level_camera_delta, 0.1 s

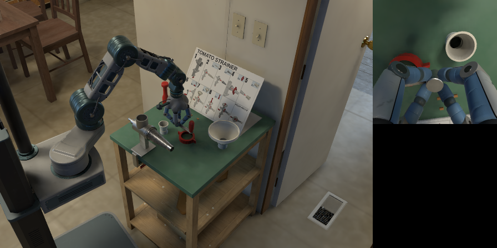R -37 1177 1374, 2 100 2, 15 -3 99, 19, tips 0 -20 156, 20 0 156, 0 18 156, -20 0 157. Base. Camera 2031, 0 66 75, 100 0 0

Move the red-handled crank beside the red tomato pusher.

R488498524501480499486t500527483i462497472m499466476r541497467 B500500500
